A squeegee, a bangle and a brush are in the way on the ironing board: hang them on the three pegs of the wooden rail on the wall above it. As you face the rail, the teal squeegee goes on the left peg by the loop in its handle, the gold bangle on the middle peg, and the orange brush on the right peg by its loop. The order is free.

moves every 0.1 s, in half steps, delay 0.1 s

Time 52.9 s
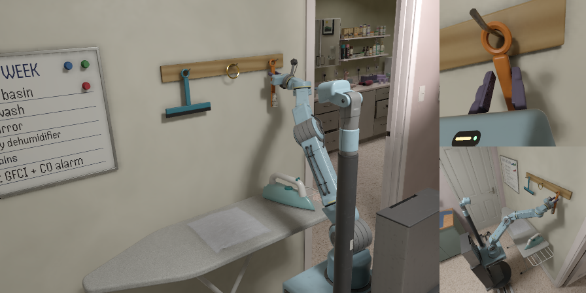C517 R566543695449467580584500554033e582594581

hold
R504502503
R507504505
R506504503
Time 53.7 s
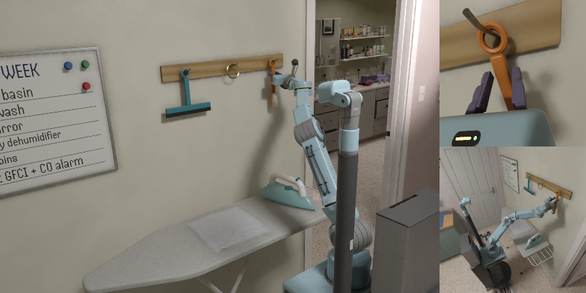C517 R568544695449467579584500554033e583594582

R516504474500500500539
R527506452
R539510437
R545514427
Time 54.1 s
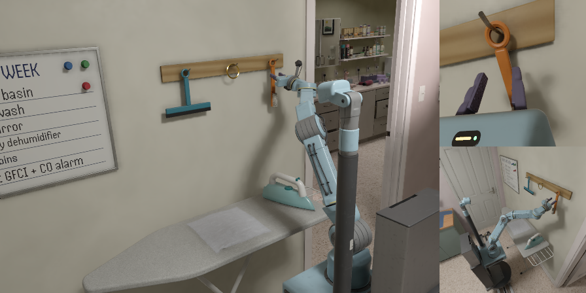C517 R573545686449466579584500554057e583586570

R548514423499500498500e522454414
R542512433
R530510450
R518506475
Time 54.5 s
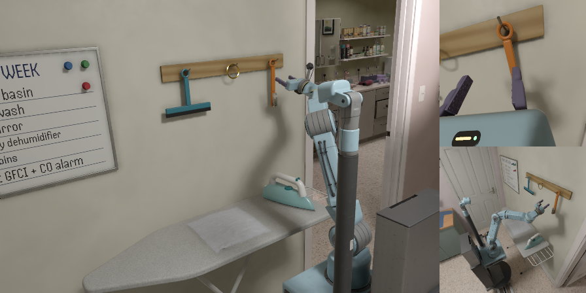C517 R582548673449467580584500554072e587579556

hold
hold
R500500500
hold
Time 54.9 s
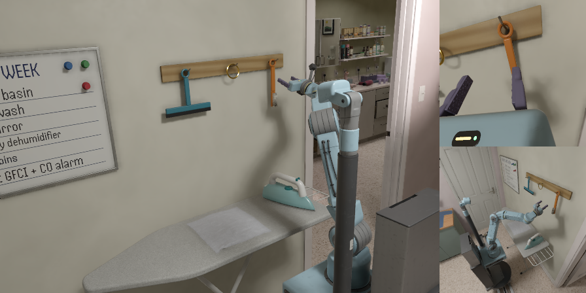C517 R583549671449467580584500554072e589578552

hold
hold
hold
hold
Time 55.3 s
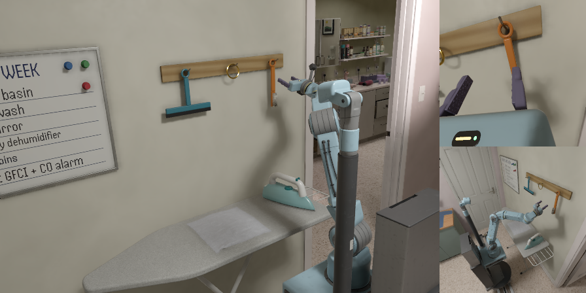C517 R583549671449467580584500554072e590578552

hold
hold
hold
hold
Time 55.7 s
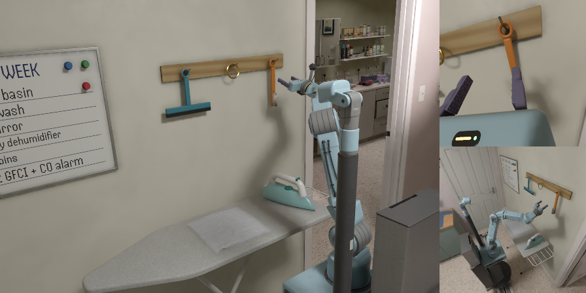C517 R583549671449467580584500554072e590578552

done
